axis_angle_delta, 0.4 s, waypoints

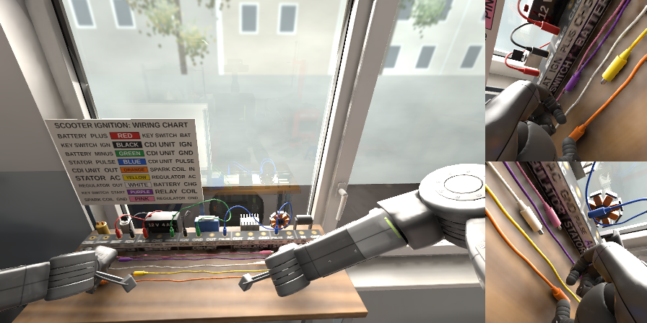R 474 -170 12, 3 -44 -90, 100 0 4, 10, tips 17 29 106, 17 65 108, 6 43 74, -10 40 66, -22 39 60. L 473 385 20, 3 44 -90, -100 0 -3, 9, tips 18 -30 106, 18 -64 108, 7 -44 74, -10 -41 66, -21 -40 60. Base. Camera 114 -2 548, 90 -3 -43, -3 -100 0

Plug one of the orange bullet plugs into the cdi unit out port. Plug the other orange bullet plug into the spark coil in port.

right position: -0.7 0.0 -1.0; rotation: 0.64 -0.73 0.24 0.1; gripper: 1.0; thumb: 0.0 0.0 0.0; index: 0.0 0.0 0.0; middle: 0.0 0.0 -0.1; ring: 0.0 0.0 0.0; little: 0.0 0.0 0.0
left position: 0.0 0.1 -2.1; rotation: -0.47 -0.60 -0.65 0.1; gripper: 0.2; thumb: -0.1 -0.5 0.0; index: 0.0 0.6 0.0; middle: 0.0 0.0 0.0; ring: 0.0 0.0 0.0; little: 0.1 0.0 0.0
base: 0.0 0.0 0.0
